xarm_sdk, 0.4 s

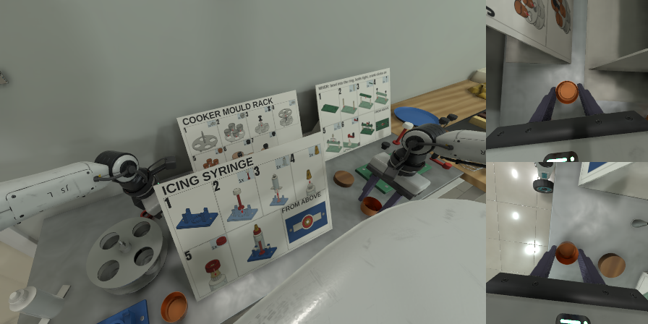R 198 -586 833, 0 0 -100, 99 -14 0, 54. L 518 -79 832, 1 -31 -95, -100 -3 0, 53. Base. Camera 138 -47 1361, 59 -41 -69, -57 -82 0
right.set_servo_cartesian([197.6, -585.8, 832.8, 180.0, 0.0, 82.0])
right.set_gripper_position(359)
left.set_servo_cartesian([518.1, -78.8, 832.5, -180.0, -18.0, -88.1])
left.set_gripper_position(353)
base.move(0.0, 0.0, 0.0)

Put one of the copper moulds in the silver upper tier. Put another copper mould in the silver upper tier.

right.set_servo_cartesian([198.7, -580.5, 858.8, 180.0, -0.1, 81.9])
right.set_gripper_position(296)
left.set_servo_cartesian([519.3, -77.1, 856.5, -180.0, -18.0, -87.6])
left.set_gripper_position(285)
